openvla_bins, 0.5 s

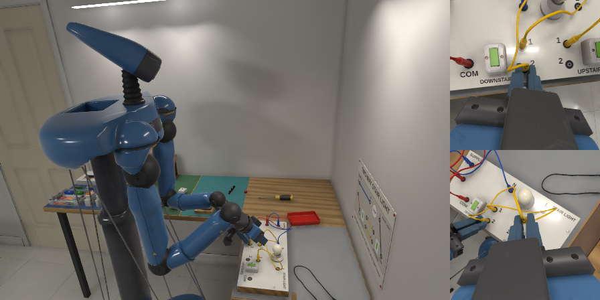R 145 351 1094, 56 60 57, 53 27 -80, 10. L 100 400 1259, 60 80 1, -43 33 -84, 10. Base. Camera 888, -6 -93 -36

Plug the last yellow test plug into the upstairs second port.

128 128 128 128 128 128 0 126 122 127 128 128 127 69 128 128 128
